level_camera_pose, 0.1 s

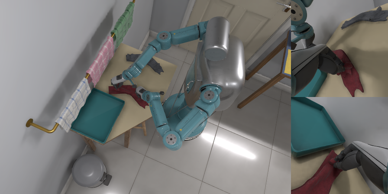R -64 1367 666, -3 100 0, -100 -3 -6, 0, tips 16 38 125, 24 49 125, 5 49 126. L 98 1368 602, -1 100 1, 65 2 -76, 0, tips 13 -37 125, 19 -50 125, 4 -50 125. Base. Camera 2213, 9 91 40, 100 -10 0
R484842416497600500400497494000t500500500i500500500m500500500 L524842401499600501565502424000t500500500i500500500m500500500 B500500500

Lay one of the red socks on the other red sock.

R483845415497600500400497494000t502520493i496487494m500494497 L524845399t503480493i501513495m500505498
